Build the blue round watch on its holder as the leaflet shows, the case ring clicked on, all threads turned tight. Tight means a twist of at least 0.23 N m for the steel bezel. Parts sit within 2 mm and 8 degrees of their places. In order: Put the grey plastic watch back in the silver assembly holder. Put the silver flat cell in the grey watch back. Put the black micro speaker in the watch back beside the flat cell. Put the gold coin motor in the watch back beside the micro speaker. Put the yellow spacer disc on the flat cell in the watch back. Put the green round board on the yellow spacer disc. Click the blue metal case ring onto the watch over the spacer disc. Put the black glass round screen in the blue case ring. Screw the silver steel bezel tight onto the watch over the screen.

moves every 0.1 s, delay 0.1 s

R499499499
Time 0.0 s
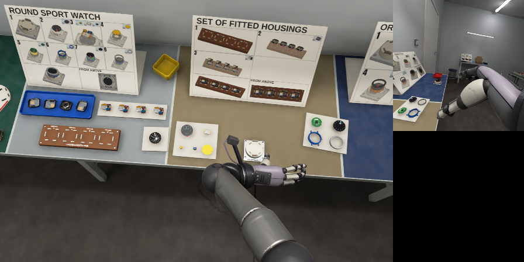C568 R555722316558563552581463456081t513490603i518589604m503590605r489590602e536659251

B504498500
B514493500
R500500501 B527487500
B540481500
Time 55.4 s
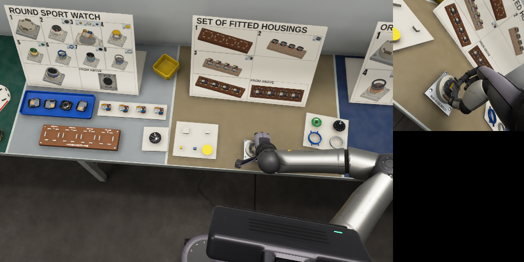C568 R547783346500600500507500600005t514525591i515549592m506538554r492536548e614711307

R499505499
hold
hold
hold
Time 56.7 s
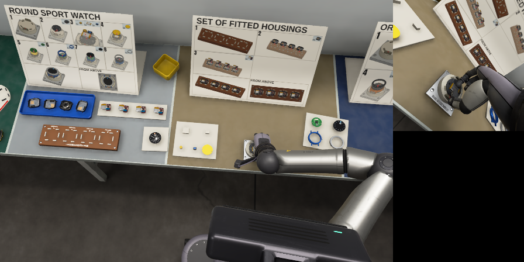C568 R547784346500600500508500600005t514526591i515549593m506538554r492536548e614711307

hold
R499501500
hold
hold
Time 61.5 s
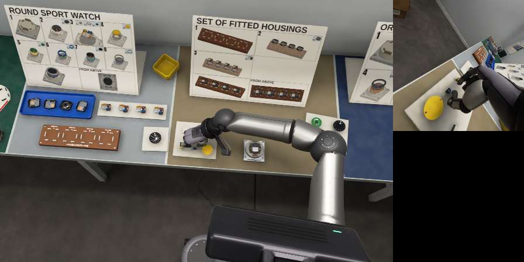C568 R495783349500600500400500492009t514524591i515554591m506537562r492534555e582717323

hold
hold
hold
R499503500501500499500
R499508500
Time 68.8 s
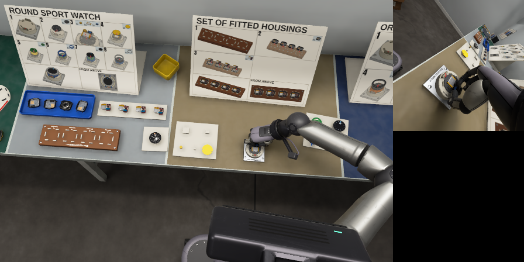C568 R548785350500600500400500510007t514525591i515553591m506537557r492534550e620717301

hold
R499496499
R498492499500501500500t500498500i500503500r500500501
R492488499500503500500m500500501
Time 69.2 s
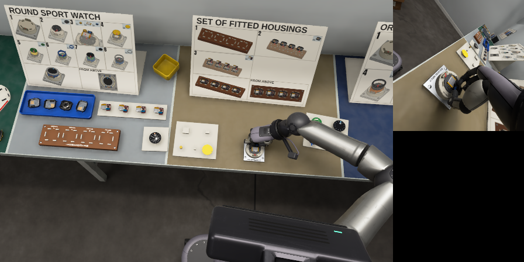C568 R548784350500600500400500510007t514525591i515553592m506537560r492534553e620717301

R484486499500505500500t500498500m500500502r500500502
R469487499500509500500
R456488500500514500500e481487519
R442491499500517500500e471484527
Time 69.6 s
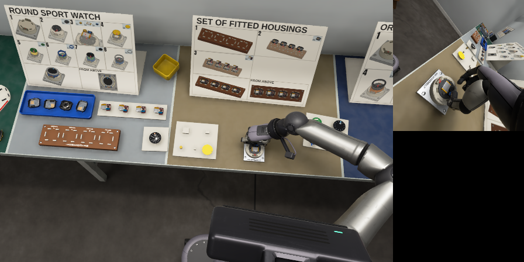C568 R543781350500600500401500516011t514523590i515556592m506537562r492534555e618713303

R434493499500519500500e462483532
R429495499500520500500e453481535
R427497499500520501500e445483535
R426499498500520501500e443489532
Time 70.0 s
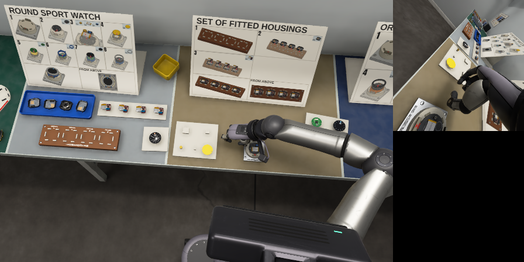C568 R524779350501600500406501535011t514523590i515556592m506537562r492534555e605708313

R426500499500520501500e440497529
R427502498500520501500e439504525
R430503499501520501500e438510521
R438505499501521501500e441514516
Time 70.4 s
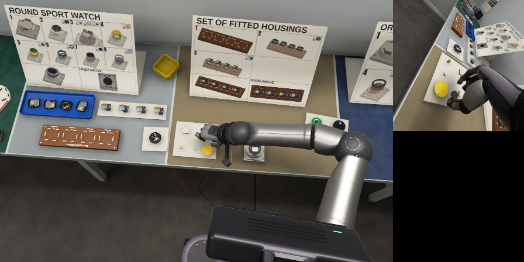C568 R502779350501600499415501553011t514523590i515556592m506537562r492534555e586708322

R447506499501521501500
R461508499501519501500
R474508499501515501500
R485506499500510500500
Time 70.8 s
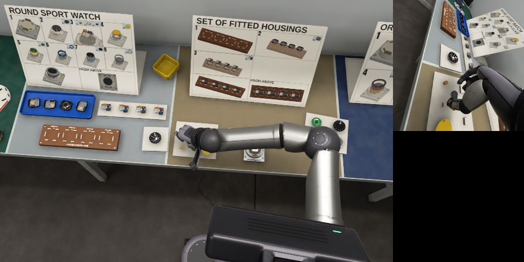C568 R486781350500600500428500569011t514523590i515556592m506537562r492534555e572712325

hold
R497501499
hold
hold
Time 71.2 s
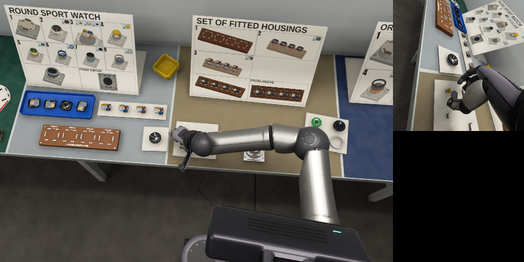C568 R483783350500600500433500574011t514523590i515556592m506537562r492534555e570713325

hold
R499504499
R499508499501501500500
R499511499
R500512499
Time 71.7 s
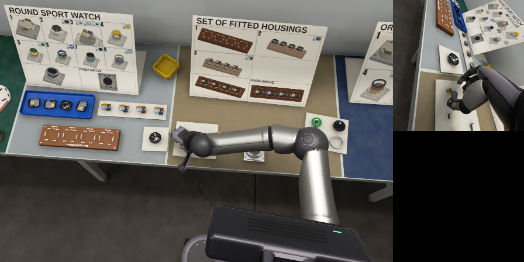C568 R483785350500600500433500574011t514523590i515556592m506537562r492534555e569714325

R500511500
R500509500
hold
hold
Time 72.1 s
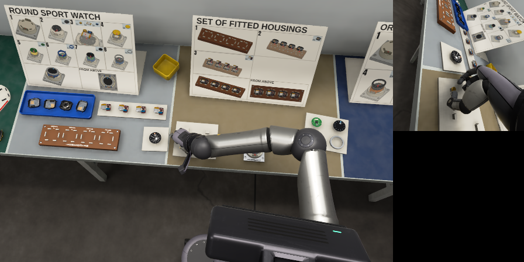C568 R483788350500600500433500574011t514523590i515556592m506537562r492534555e569716325

hold
Rt500504500i500496500
Rt500505500i500495500
Ri500495500
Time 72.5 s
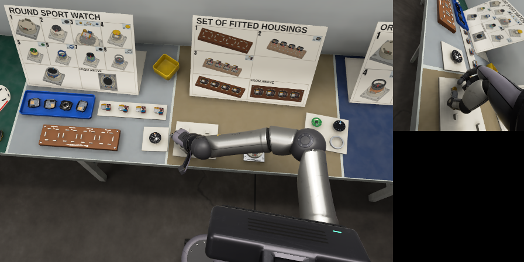C568 R483788350500600500433500574007t514526590i515553592m506537562r492534555e569716325

Ri500495500
Ri500495500
Rt500501500i501495500
Rt500502500i501495500
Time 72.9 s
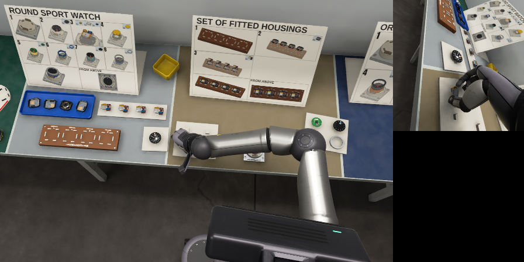C568 R483788350500600500433500574001t514528591i515547592m506537562r492534555e569716325

Rt500503500i501495500
Rt500500499i500499499
Rt500503498i500497498m500500499r500500499
Rt501504497i501497497m500500497r500500497
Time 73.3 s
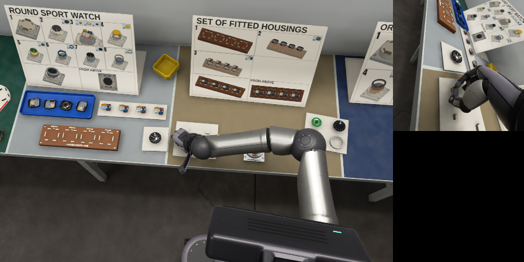C568 R483788350500600500433500574000t514528591i516546592m506537562r492534555e569716325

Rt501505498i501496498
Rm500500497
Rm500500497r500500498
Rr500500498
Rm500500497r500500498
